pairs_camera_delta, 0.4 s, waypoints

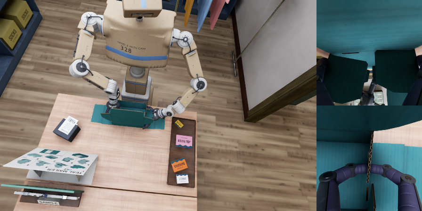R -328 84 1324, -14 76 63, -99 -11 -9, 0, tips 0 -9 130, 0 7 130. L -107 87 1374, -82 21 53, -6 90 -44, 126, tips 0 90 135, 0 -84 140. Base. Camera 1303, 13 -42 -90

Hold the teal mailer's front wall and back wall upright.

R: position x=+0 y=+0 z=+1 rotation rx=+0.1 ry=+0.0 rz=-0.1 grip=+1 thumb thumb_x=+0 thumb_y=+5 thumb_z=-4 index index_x=+0 index_y=-10 index_z=-6 | L: position x=+1 y=+2 z=+0 rotation rx=+2.1 ry=+0.1 rz=-0.2 thumb thumb_x=+0 thumb_y=-13 thumb_z=+7 index index_x=+0 index_y=+16 index_z=+6 | base forward=+0 left=+0 turn_left=+0.0
